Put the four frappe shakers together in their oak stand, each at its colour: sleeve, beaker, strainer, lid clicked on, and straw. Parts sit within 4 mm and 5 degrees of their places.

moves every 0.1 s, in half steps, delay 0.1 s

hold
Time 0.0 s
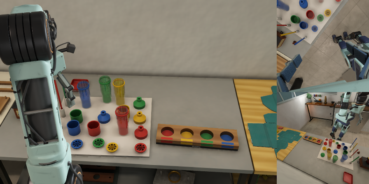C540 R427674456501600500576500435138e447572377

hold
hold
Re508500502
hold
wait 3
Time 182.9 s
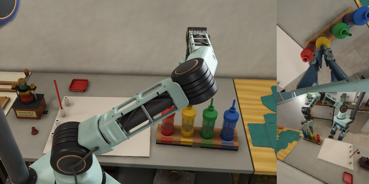C540 R547707487501600499587499450007e532620404

hold
R500500500500500500513
hold
hold
hold
R500488500
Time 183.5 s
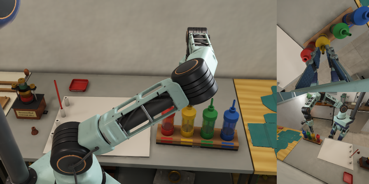C540 R547707487501600499587499450020e532620404

R501468502501500502500
R497448502
R489434502e486476496
R472428507500496500500e483472498
R447428512500494500500e477464504
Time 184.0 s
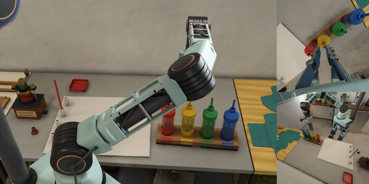C540 R545693488500600500587500451020e529614403

R421440518498494501500e474462511
R406456522498492501500e473468518
R398474524500492500500e475476521
R397488525500492500500e477480525
R398496524500492500500e479484531
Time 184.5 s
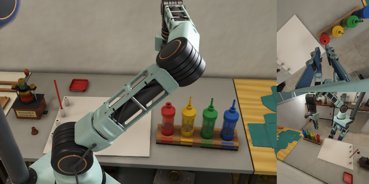C540 R520682494500600499590499457020e522606408

R397498525501490502500e478488534
R397500525499490503500e478492538
R395502526499488503500e476494542
R395502526501488502500e473494546
R397502525500490500500e472496547
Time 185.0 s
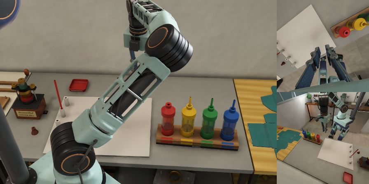C540 R494682501500600499594500466020e516603416

R398500524500490500500e469498550
R398500527501488502500e466500550
R396498528501488502500e463500552
R397496525501490502500e459502554
R395496526501490502500e455506554
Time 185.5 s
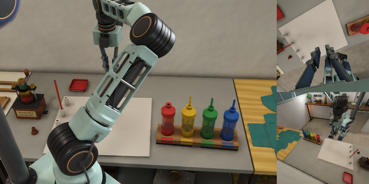C540 R463682509500600499597500476020e505603433

R397496525500488500500e451508554
R397498525500488500500e446510555
R397498525503490501500e443510554
R398500527503490501500e440514551
R399504526501492502500e435518552
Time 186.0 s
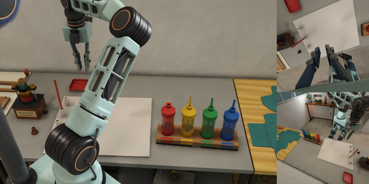C540 R435681516501600500599499486020e489606449

R398514524501492502500e434524550
R401524525503492501500e431528549
R407540524503492501500e435534547
R418556522501492502500e442538543
R437564516501494502500e457538534
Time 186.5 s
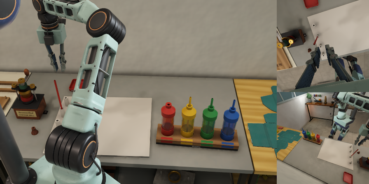C540 R409690523500600499600500494020e470615462

R466556508e477528520
R485538502e494518510
R497516502
hold
R502500499500498500500
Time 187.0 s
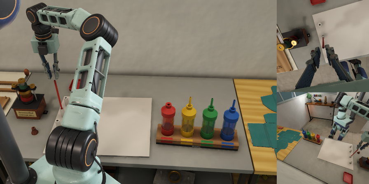C540 R404699525500600500600500495020e467619465

hold
hold
R501526502
R501550502
R501554502
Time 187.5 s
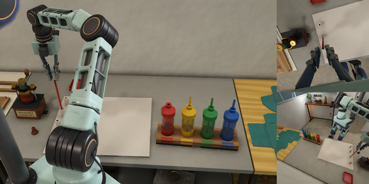C540 R404702525500600500600500496020e467620466

R500540500
R502522499
hold
R500500500
hold
R500500500500500500487
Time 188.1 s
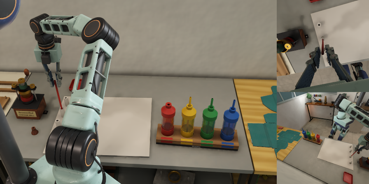C540 R404710525500600500600500496020e467623467

hold
hold
hold
R500496500
R500478500
